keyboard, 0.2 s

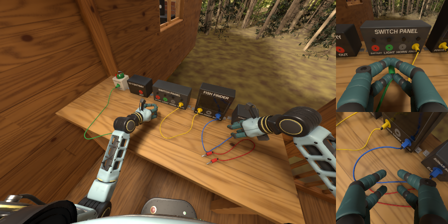R 306 434 286, -20 86 46, 92 0 40, 20, tips 19 -18 131, 19 18 131, -19 18 131, -19 -18 131. L -81 471 450, 45 39 80, 87 0 -49, 0, tips 19 2 130, 19 -7 132, -19 -7 130, -19 10 131. Base. Camera 566, 0 74 67, 100 0 0

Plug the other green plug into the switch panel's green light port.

L> d13 f12 w27
